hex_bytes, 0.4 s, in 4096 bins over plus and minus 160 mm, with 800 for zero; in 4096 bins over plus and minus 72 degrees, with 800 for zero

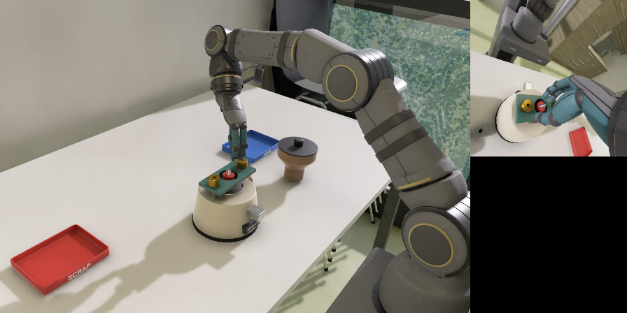R 25 431 773, 0 100 0, 19 0 -98, 31, tips 12 18 105, 20 61 105, 6 61 105. Base. Camera 1334, 3 50 87, 100 -6 0

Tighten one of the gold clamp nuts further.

88C7E78467FF7F972C9FE800800800800800800800800800800800800
